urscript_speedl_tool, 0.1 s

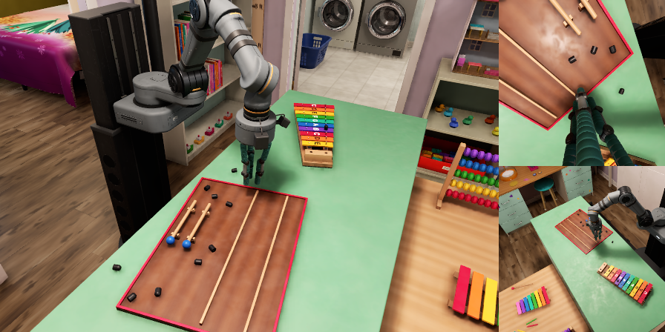R 16 602 786, -4 100 3, -95 -5 30, 21. Base. Camera 665, 1 58 81, 100 -2 0

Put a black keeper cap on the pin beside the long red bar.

speedl(in_tool([0.189, 0.055, 0.025, 0.00, -0.02, 0.63]), a=5)
rq_move(214)
set_base([0.000, 0.000, 0.00])
